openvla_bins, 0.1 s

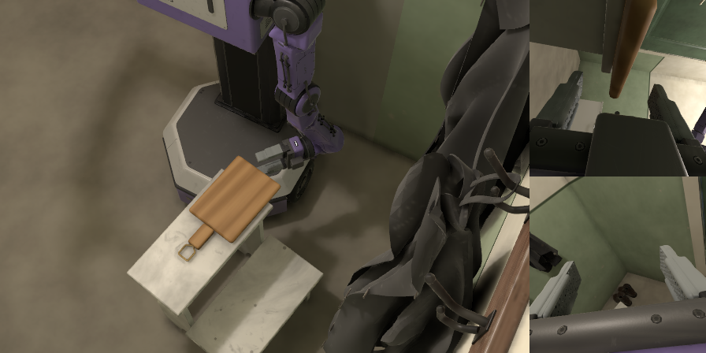R -666 -280 1428, 28 93 -23, -93 32 20, 94. L -10 -36 2075, -93 34 -13, -3 -43 -90, 80. Camera 2366, -3 -43 -90

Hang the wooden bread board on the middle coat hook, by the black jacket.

128 128 128 128 128 128 255 119 131 126 129 128 128 178
